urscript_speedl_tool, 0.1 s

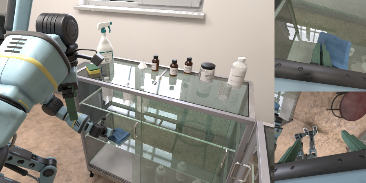R -184 305 456, 0 100 1, 28 1 -96, 110. L -183 950 1065, 37 62 69, 88 -1 -47, 4. Camera 1453, 0 50 86, 100 0 0

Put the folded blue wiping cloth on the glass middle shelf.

speedl(in_tool([0.000, 0.000, 0.000, 0.00, 0.00, 0.00]), a=5) # right
rq_move(0) # right
speedl(in_tool([0.000, 0.003, -0.014, 0.05, 0.00, -0.04]), a=5) # left
rq_move(252) # left
